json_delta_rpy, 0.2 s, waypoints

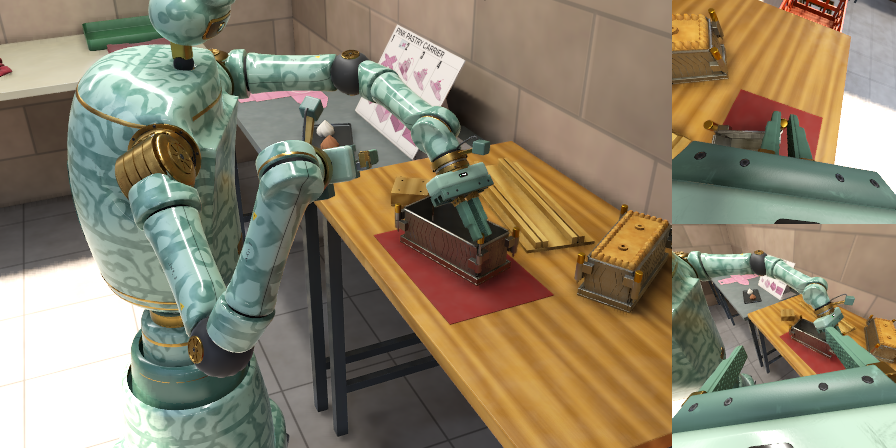R 375 -279 333, 23 91 -35, 96 -16 22, 110. L 630 -145 125, 36 -60 -71, -86 -51 -1, 11. Base. Camera 423 -1275 799, -4 87 -50, 100 3 -4

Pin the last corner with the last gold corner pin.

{"right": {"position": {"x": 0.0, "y": 0.2, "z": 0.3}}, "left": {"position": {"x": 0.0, "y": 0.0, "z": -10.0}, "rotation": {"roll": 0.2, "pitch": 0.5, "yaw": 0.1}, "grip": 0.00}, "base": {"forward": -0.1, "left": 0.0, "turn_left": 0.0}}
